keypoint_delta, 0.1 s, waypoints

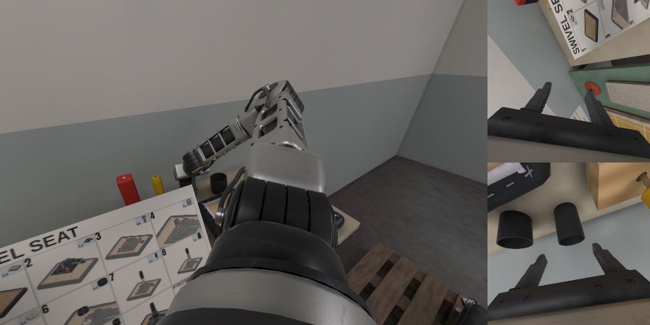R -212 408 630, -34 66 67, -90 -2 -44, 87. L -446 156 80, -48 68 56, -21 53 -82, 64. Base. Head -80 29. Camera 1284, 0 49 87, 100 0 0

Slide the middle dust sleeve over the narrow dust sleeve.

R509523502472488509485491486 L500500501501500499501500500 B499500500 E502500
